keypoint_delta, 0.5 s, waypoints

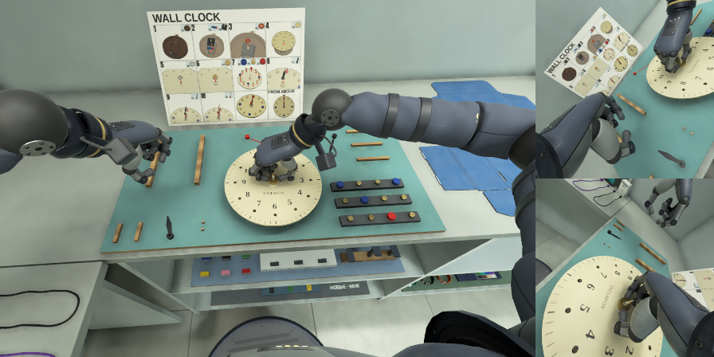R 11 472 345, 0 100 0, -100 0 2, 12, tips 17 26 107, 18 63 108, 7 44 74, -10 40 66, -21 39 60. L -220 378 305, 0 100 0, -36 0 -93, 11, tips 17 -29 107, 18 -65 108, 7 -44 74, -10 -41 66, -21 -39 60. Camera 518, 0 80 60, 100 0 0

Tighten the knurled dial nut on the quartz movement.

R500500499488500497513500506t503523489i504479487m500500495r500500495l501500496 L499500500500501495502500504t501500500i500500500m500500500r500500500l500500500
